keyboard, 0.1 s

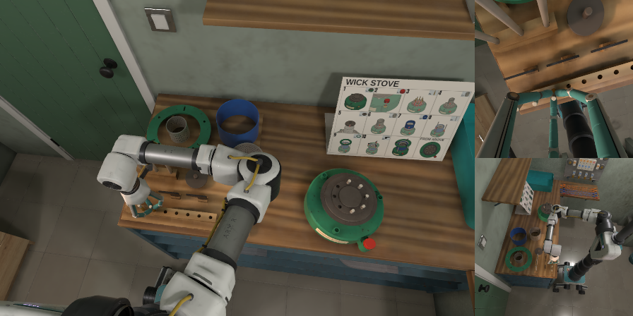R -331 967 303, 0 100 0, 58 0 -82, 6, tips 0 -9 199, 8 4 199, -8 4 200. Base. Camera 1893, -4 89 45, 100 4 0

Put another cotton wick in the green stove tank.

> x6
